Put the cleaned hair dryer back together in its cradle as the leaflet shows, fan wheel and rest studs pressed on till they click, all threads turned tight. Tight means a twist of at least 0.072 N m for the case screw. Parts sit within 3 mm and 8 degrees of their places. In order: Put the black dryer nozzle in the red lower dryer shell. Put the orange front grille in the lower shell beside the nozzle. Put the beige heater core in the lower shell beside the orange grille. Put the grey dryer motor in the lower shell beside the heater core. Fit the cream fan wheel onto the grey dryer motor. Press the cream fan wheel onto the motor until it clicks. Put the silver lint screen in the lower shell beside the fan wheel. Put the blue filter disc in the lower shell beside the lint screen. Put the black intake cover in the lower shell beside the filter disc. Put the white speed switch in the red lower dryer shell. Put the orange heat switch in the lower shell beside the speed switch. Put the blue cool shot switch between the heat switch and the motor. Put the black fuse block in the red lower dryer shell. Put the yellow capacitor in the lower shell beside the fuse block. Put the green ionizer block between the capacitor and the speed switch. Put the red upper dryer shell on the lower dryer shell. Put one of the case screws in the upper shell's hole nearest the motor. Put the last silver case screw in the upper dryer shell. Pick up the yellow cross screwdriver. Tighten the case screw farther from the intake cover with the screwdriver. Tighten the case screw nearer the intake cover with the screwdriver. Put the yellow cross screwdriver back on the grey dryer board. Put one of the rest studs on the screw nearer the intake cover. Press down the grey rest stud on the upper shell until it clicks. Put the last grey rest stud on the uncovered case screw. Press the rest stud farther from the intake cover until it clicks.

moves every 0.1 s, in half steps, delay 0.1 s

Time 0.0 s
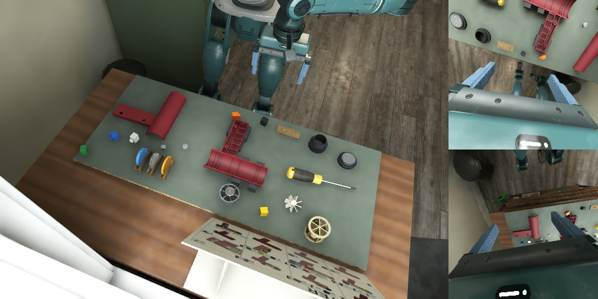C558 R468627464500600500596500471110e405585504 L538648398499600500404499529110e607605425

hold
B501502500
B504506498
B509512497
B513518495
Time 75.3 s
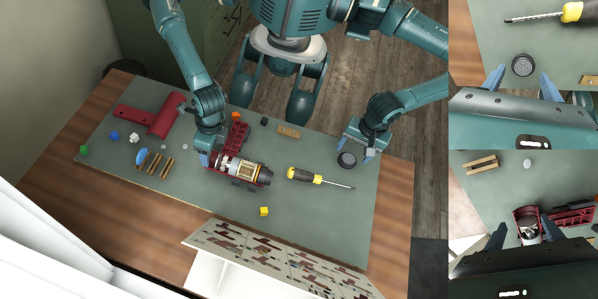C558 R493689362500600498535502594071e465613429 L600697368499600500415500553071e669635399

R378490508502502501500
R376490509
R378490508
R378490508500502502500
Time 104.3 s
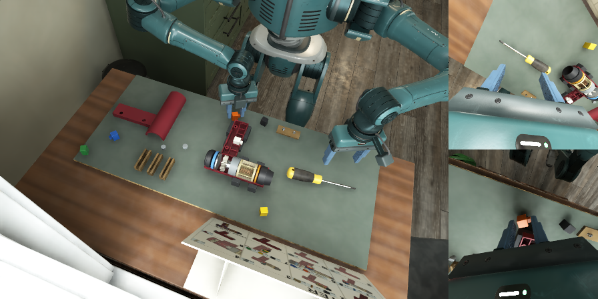C558 R515703407499600500598501517032e449631438 L580674350499600500400499491072e647627383

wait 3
R500500500500500500495
hold
hold
R500486500
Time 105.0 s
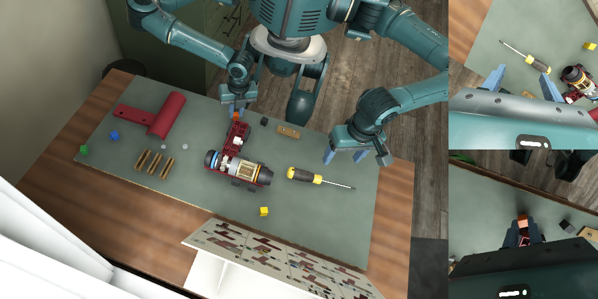C558 R515703407499600500598501517019e449631438 L580674350499600500400499491072e647627383

R500468498
R499444490500504500500
R498432478500510500500
R498442445500526500500
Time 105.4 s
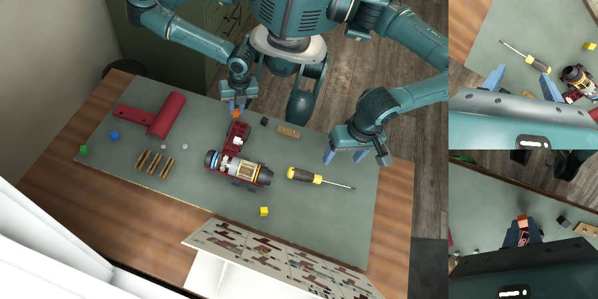C558 R515697406499600500599501516019e448628439 L580674350499600500400499491072e647627383

R498460412500540500500
R497474391500550500500
R497482389500550500500e548490461
R497496408500542500500
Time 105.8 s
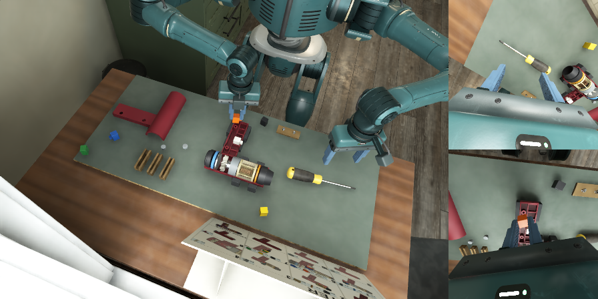C558 R514687390499600500599501490019e454624434 L580674350499600500400499491072e647627383

R498510426498534500500
R497524457498520500500
R498530484
R500522498
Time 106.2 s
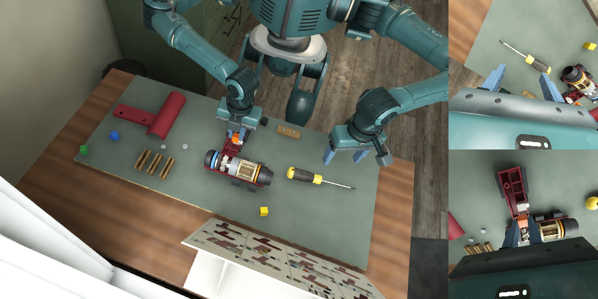C558 R513688374499600500594501466019e462625428 L580674350499600500400499491072e647627383

hold
hold
hold
hold
R500502502500502498500
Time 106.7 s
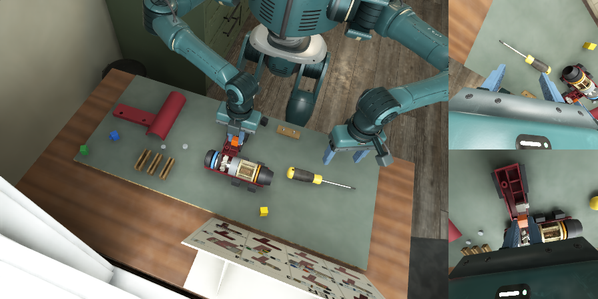C558 R513691374499600500594501466019e462626428 L580674350499600500400499491072e647627383

R500504502497502497500
R500512500
R500520500
R500524500
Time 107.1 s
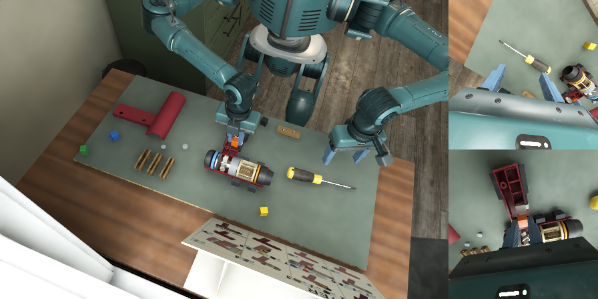C558 R513693374500600498594499465019e461627428 L580674350499600500400499491072e647627383

R500524500
R500524500
R500522500
R500514500
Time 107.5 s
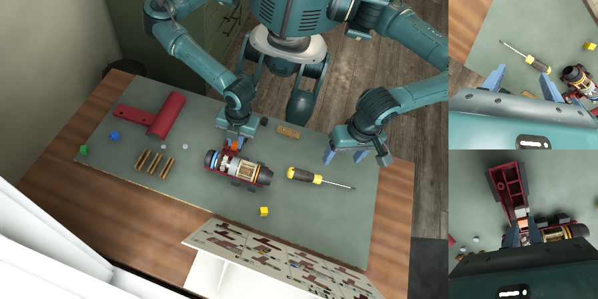C558 R513698374501600498594499465019e461630428 L580674350499600500400499491072e647627383

hold
hold
R500502500502500500510
R500502500502500500509
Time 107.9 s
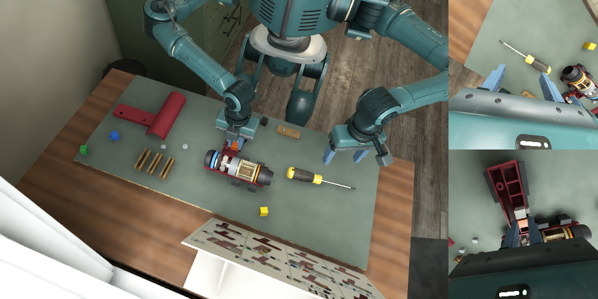C558 R513699374501600498594499465020e461631428 L580674350499600500400499491072e647627383

hold
hold
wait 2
R500484500
R498466500500502500500
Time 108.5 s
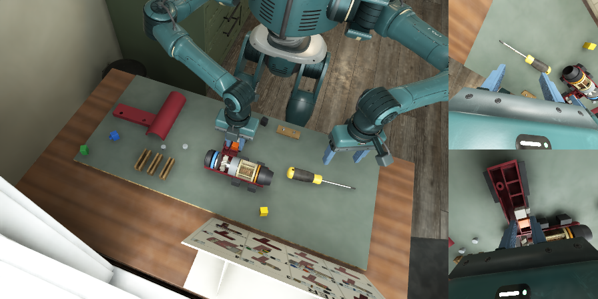C558 R513699374501600499594499465028e461631428 L580674350499600500400499491072e647627383

R478450502500514500500
R454448506500530500504
R420468510500554500500
R394492513500572500500
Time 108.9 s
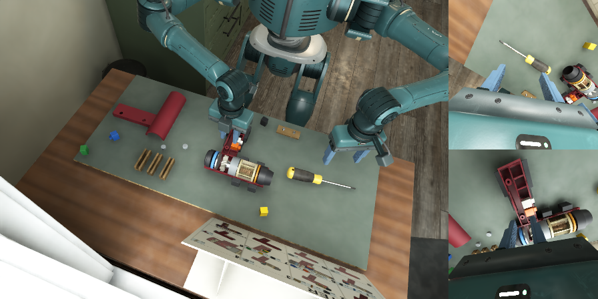C558 R507689375501600499587499451032e458626431 L580674350499600500400499491072e647627383

R376504515502582501500
R373506514502584501500e445496559
R376506515502582500500e453494557
R376504515500584500500
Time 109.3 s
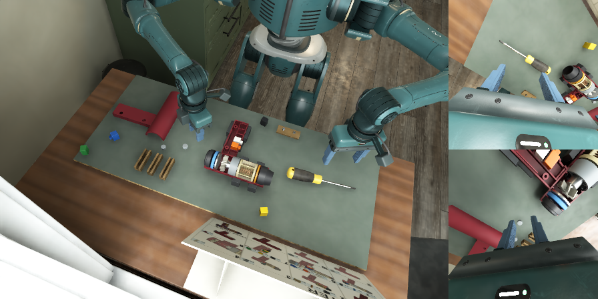C558 R485690378500600499552499414032e445626442 L580674350499600500400499491072e647627383

R374504516500584502500
R377506513500582502500
R377506513502582500500
R376506515502584500500
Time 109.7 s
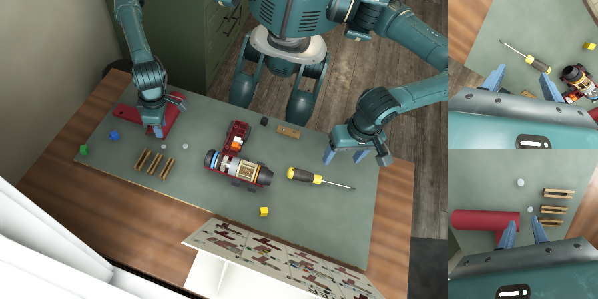C558 R455691381499600499485499401032e437626453 L580674350499600500400499491072e647627383

R380506514500582502500
R382506516500580502500
R396506512500570502500
R416508509500556502500
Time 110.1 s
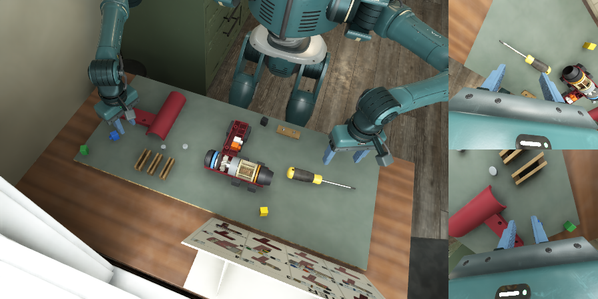C558 R432692384499600500437499422032e434628459 L580674350499600500400499491072e647627383

R448518505500534502500
R476526502499516502500e500504500
R494520500
R500508500500500500500
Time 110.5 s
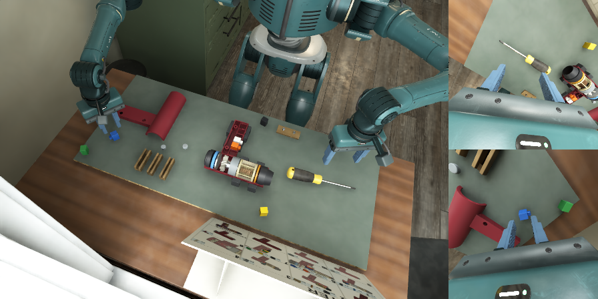C558 R420696386498600500417498444032e434630459 L580674350499600500400499491072e647627383

hold
hold
R500498500
hold
hold
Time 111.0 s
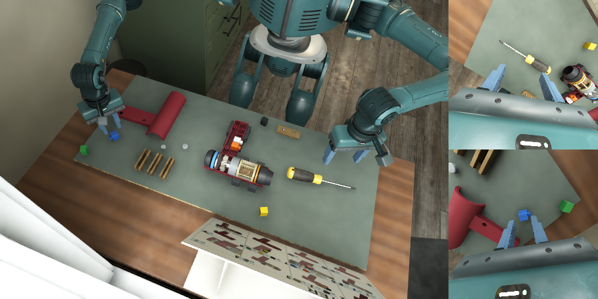C558 R420696386499600500417499444032e434630459 L580674350499600500400499491072e647627383

hold
R500512498
R500526498
R500534500500502500500
R500530500
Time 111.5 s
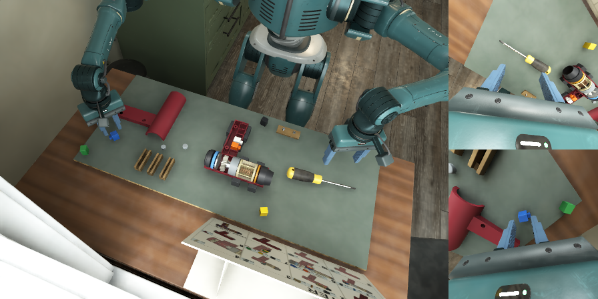C558 R420698386499600500417499444032e434631459 L580674350499600500400499491072e647627383

R500518500
hold
hold
hold
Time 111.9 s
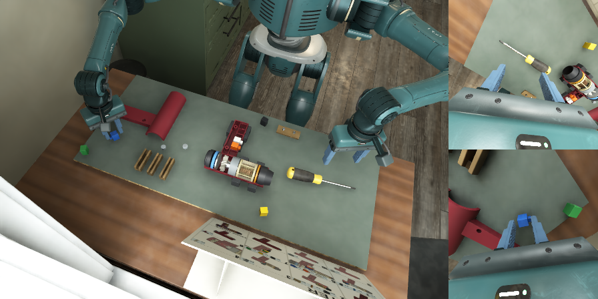C558 R420703386499600500417499444032e434633458 L580674350499600500400499491072e647627383

R500500500500500500484
hold
hold
hold
hold
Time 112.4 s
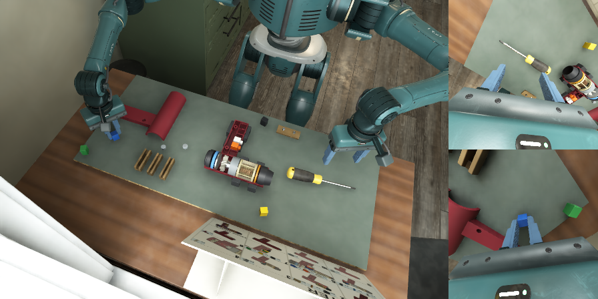C558 R420703386499600500417499444019e434633458 L580674350499600500400499491072e647627383

R500500500500500500496
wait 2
R500484500
R504468499500496500500
R523460494500484500500
R547462492500468500500
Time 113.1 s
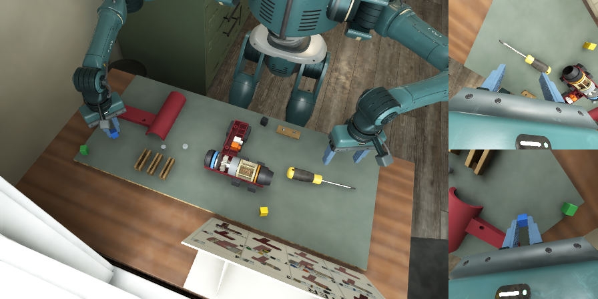C558 R420699386499600500418499442019e434631459 L580674350499600500400499491072e647627383

R575470487500450500500
R595478484500434500500
R609484481500426500500
R612484480502424500500e517486471
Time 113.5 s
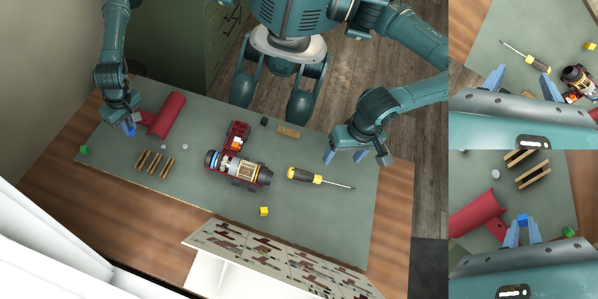C558 R437693382498600499447499415019e435628458 L580674350499600500400499491072e647627383

R615482481502422500500e523484461
R615482481500422500500e525486461
R615484481500422500500
R612482480500422500500
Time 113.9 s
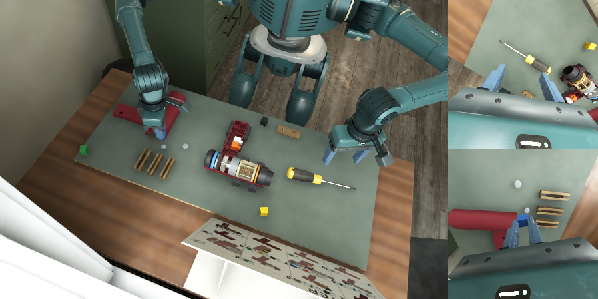C558 R462689378498600499502499400019e439625451 L580674350499600500400499491072e647627383

R612482480502422500500
R612482480502422500500
R613484481500422498500
R613484481500424498500
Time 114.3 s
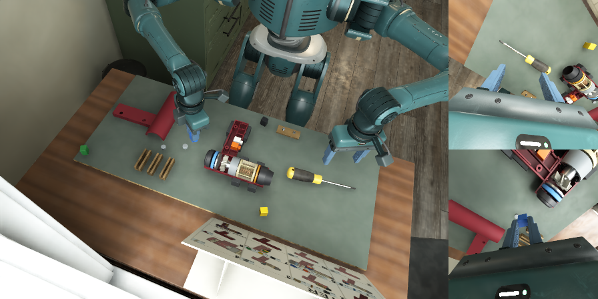C558 R485685374498600500556501417019e447624440 L580674350499600500400499491072e647627383

R609484481500426500500
R598490481500432500500
R573512488500450500500e545502468
R547534492500466500500
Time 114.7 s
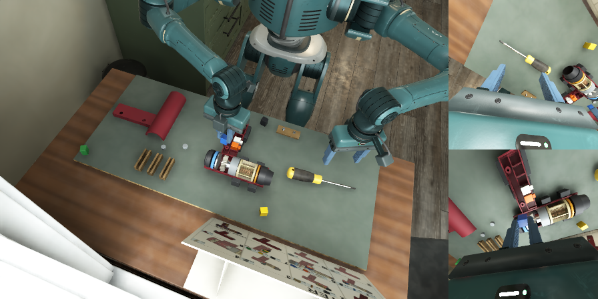C558 R507683370498600499590501456019e459623430 L580674350499600500400499491072e647627383

R522540496500484500500
R508536498
R500522500
hold
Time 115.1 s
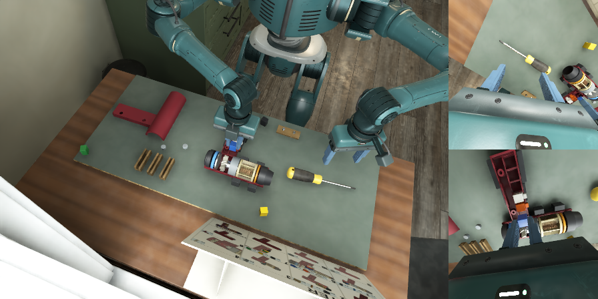C558 R512691369498600499594501465019e464626426 L580674350499600500400499491072e647627383

hold
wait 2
R500500500498500500500
hold
R500508500498500500500
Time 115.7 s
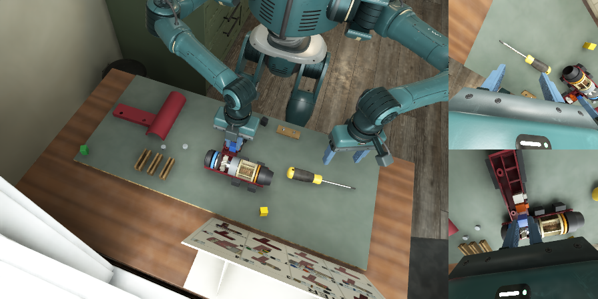C558 R512691369498600498594501465019e464627427 L580674350499600500400499491072e647627383

R500518500
R500524500
R500524498
R500522500
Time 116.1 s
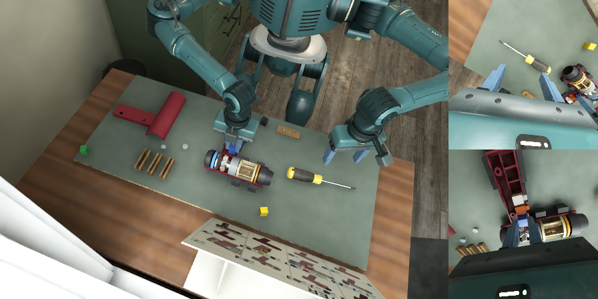C558 R512695369498600498594501465019e463628426 L580674350499600500400499491072e647627383

R500520500
R500514500
hold
R500500500
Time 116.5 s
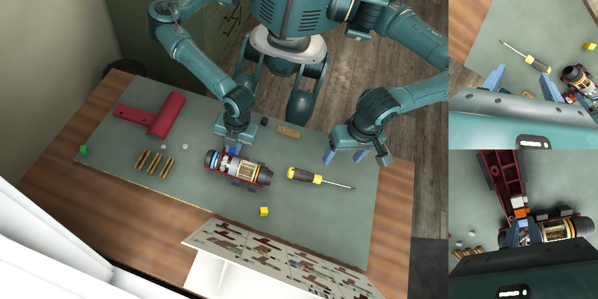C558 R512698369498600498594501465019e464631426 L580674350499600500400499491072e647627383

hold
R500500500500500500510
R500500500500500500509
hold
hold
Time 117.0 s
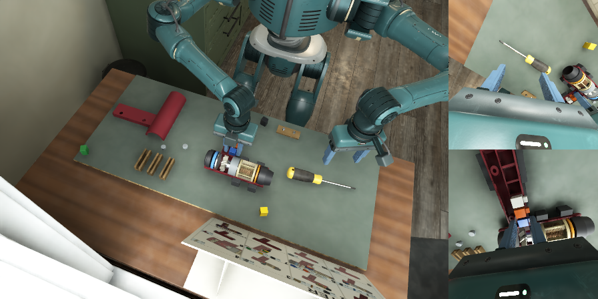C558 R512698369498600498594501465028e464631426 L580674350499600500400499491072e647627383

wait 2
R500484500
R503468503500500500504
R516458521500504500500
R534462543500510500500
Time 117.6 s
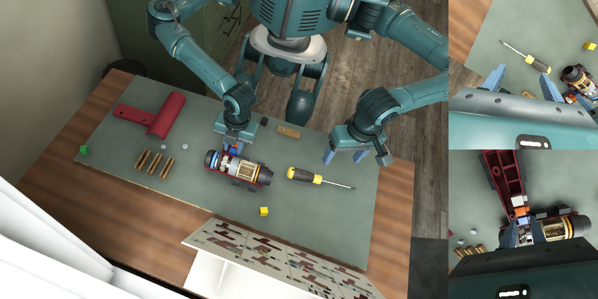C558 R512695369498600498594501465031e463629426 L580674350499600500400499491072e647627383

R554480567500516500500
R567498584502520500500
R573508591502522500500
R573508591501522498500e516490492
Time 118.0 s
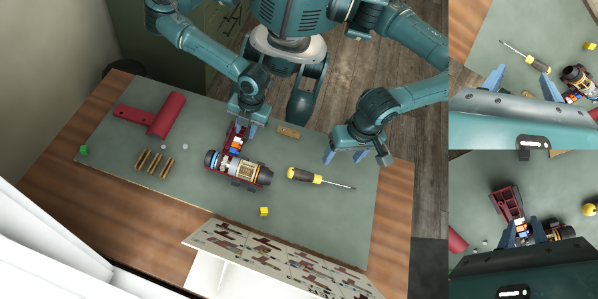C558 R522691382498600498590501456032e463626427 L580674350499600500400499491072e647627383

R567508584501520498500
R557510570502518500500
R536520543502512500500
R516528521
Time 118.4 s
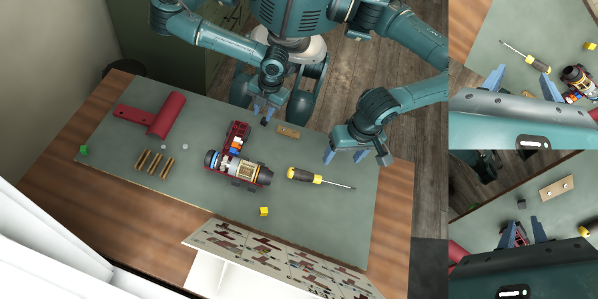C558 R536693400498600498582500443032e467624425 L580674350499600500400499491072e647627383

R503520505
R500508500
hold
hold
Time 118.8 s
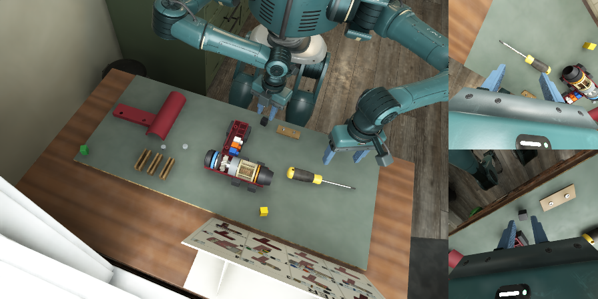C558 R538696402499600499581500441032e468626424 L580674350499600500400499491072e647627383

hold
R500516500500502500500
R500530500500504500500
R500538500
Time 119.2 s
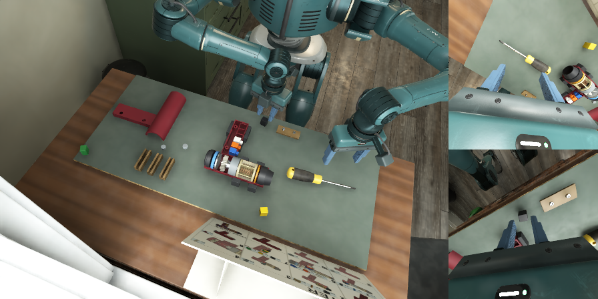C558 R538699402499600499580501441032e468627424 L580674350499600500400499491072e647627383

R500536498
R500524500
hold
hold
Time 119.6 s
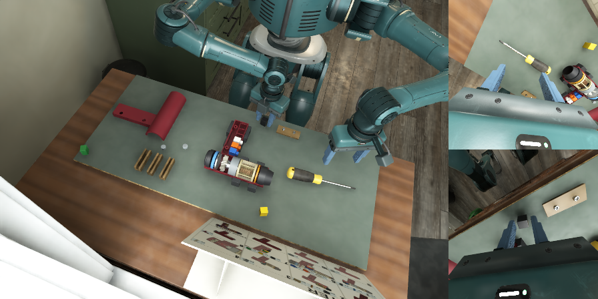C558 R538705402499600499580500440032e469631423 L580674350499600500400499491072e647627383

hold
R500498500500500500484
hold
hold
hold
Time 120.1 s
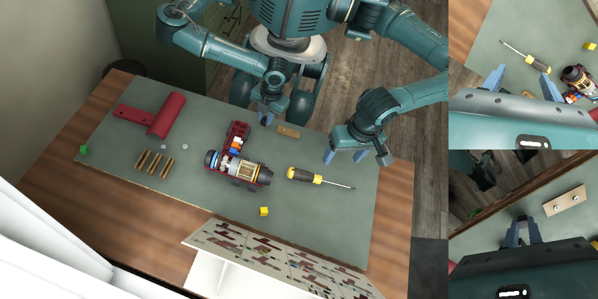C558 R538704402499600499580500440020e469631423 L580674350499600500400499491072e647627383

hold
R500500500500500500496
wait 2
R500488500
R498472499
R488454495500494500500
R474444488500488500500
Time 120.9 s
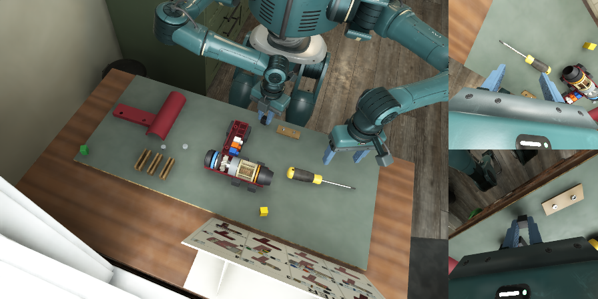C558 R538702402499600499580500440019e468629424 L580674350499600500400499491072e647627383

R450448476500476500500
R427460465502466500500
R428480467502468500500
R444500473500474502500
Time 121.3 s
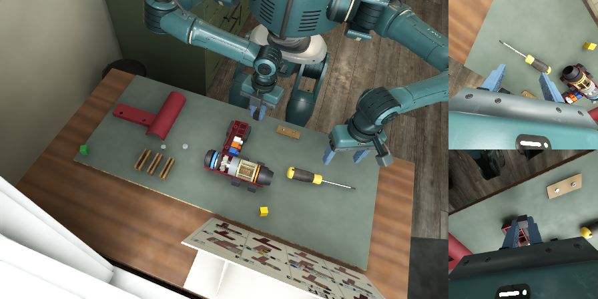C558 R528691397499600499589500454019e461624429 L580674350499600500400499491072e647627383

R469518485499484502500
R488528495
R498520500500500500500
R500506500
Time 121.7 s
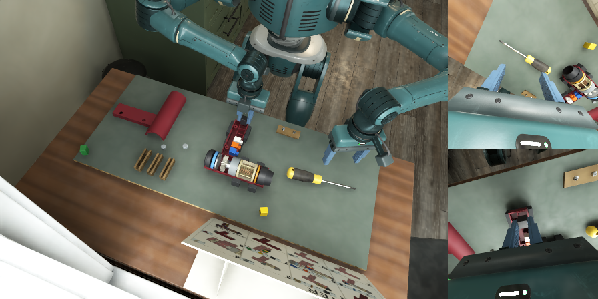C558 R521694394499600499594501465019e457626431 L580674350499600500400499491072e647627383

hold
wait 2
R500500500498500500500
R500502500494500501500
R500508500
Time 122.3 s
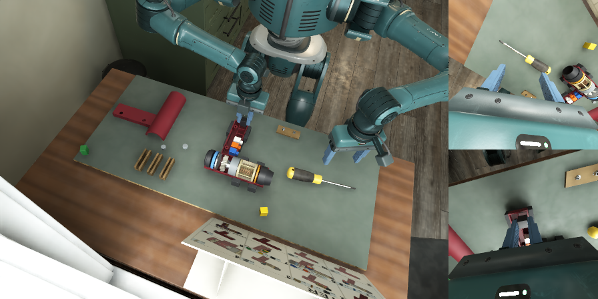C558 R521695394499600499594501465019e457627431 L580674350499600500400499491072e647627383

R500512500
R500516500
R500518500
R500518500
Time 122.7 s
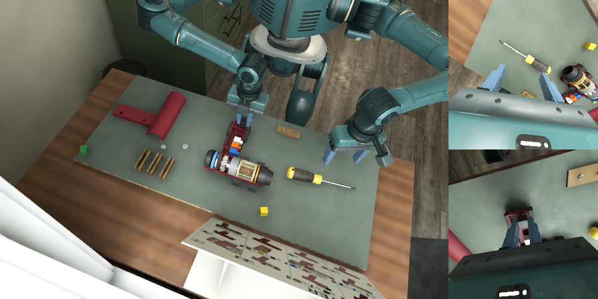C558 R521697394498600497594501465019e457627431 L580674350499600500400499491072e647627383

R500514500
R500508500
hold
hold
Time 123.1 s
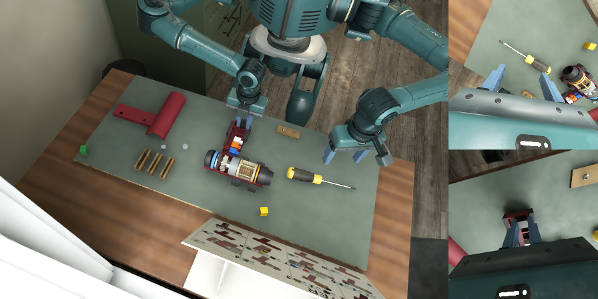C558 R521700394498600497594501465019e457629431 L580674350499600500400499491072e647627383

hold
R500500500500500500510
R500500500500500500509
hold
hold
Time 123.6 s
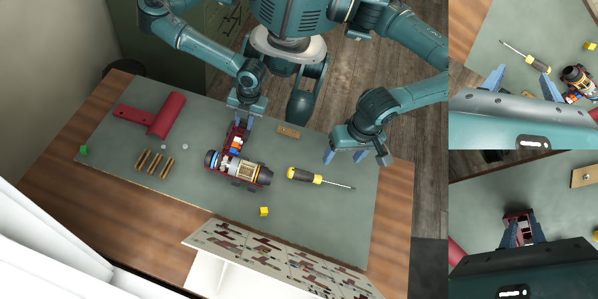C558 R521700394498600497594501465028e457629431 L580674350499600500400499491072e647627383

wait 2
R500484500e502486500 L488504495500500498460
R496468499e495476505 L474510486498500499500
R474460494500508502500 L453518477
R444464490499516504504 L438524468498500500500
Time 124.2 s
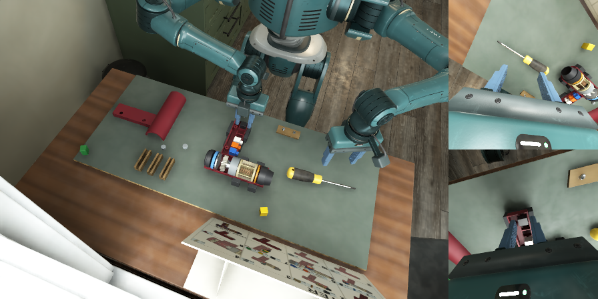C558 R520697394498600497594501465028e457627431 L577675348500600499400500491059e645627382

R411476483498524507500 L419528459496500499500
R390492481498528509500 L410532455494500500500
R381500477499532511500 L406534454494500500500
R376500476497532511500 L405536450494500500500
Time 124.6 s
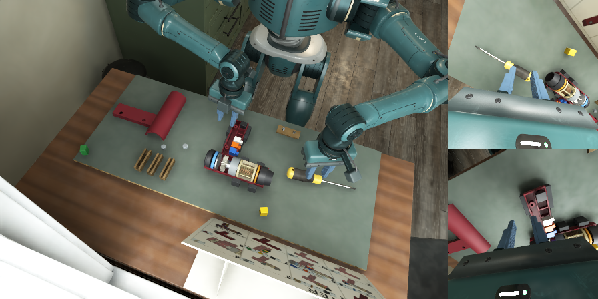C558 R504692391493600497587504451032e449624439 L562681341500600497400500491032e629629376

R377502478497532511500 L405532450494500501500
R377502478495532512500e473492538 L407532451494500501500
R381502477495532512500 L417532457494502500500
R381500477494532510500 L431532466
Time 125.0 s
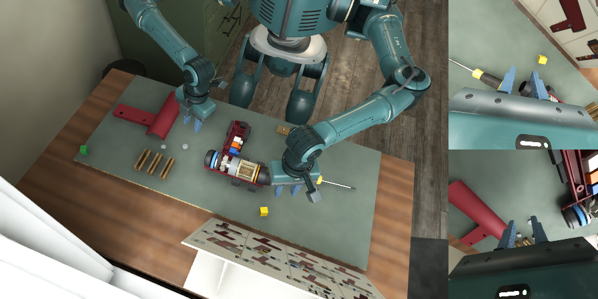C558 R477692386485599497572509431032e442623447 L542688330500600494400499491032e605632374

R379500479492532510500 L459530477496500501500
R377500478492532510500 L483530490
R381500477492530510500 L499518496
R381500477490530511500
